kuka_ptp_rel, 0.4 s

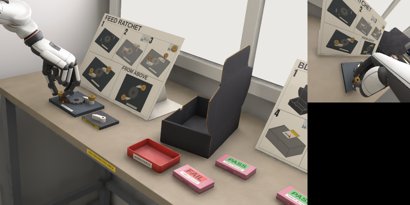R joints -10 16 93 -55 64 56, 699 13 49, 0 0 -100, 70 -71 0, 15, tips 22 47 177, 35 82 179, 8 84 178, -14 58 81, -31 59 74. Torso joints 347. Camera -79 -1116 625, 68 61 -41, 69 -72 7

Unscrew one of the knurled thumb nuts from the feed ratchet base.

PTP_REL {A1 2.57, A2 -2.81, A3 3.68, A4 7.92, A5 -10.57, A6 -11.58}
GRIP(0.7)
SET_ring({ring_x 0.3, ring_y 1.6, ring_z -1.2})
SET_little({little_x -0.5, little_y 0.9, little_z -1.7})
